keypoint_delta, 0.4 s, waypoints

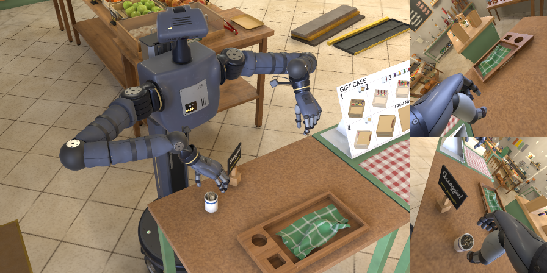R -10 1048 1055, 0 100 0, 100 0 -7, 66, tips 15 6 124, 21 87 125, 4 87 125, -12 88 121, -28 90 109. L 330 966 1250, 0 100 0, -35 0 93, 17, tips 15 -24 124, 15 -69 125, 7 -43 74, -10 -40 66, -21 -39 59. Base. Camera 1169, -2 62 78, 100 3 0

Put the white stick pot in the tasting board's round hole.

R499576501495501499504501499t500500500i500500500m500500500r500500500l500500500 L500500500498500504502500496t500500500i500500500m500500500r500500499l500500500 B500500500
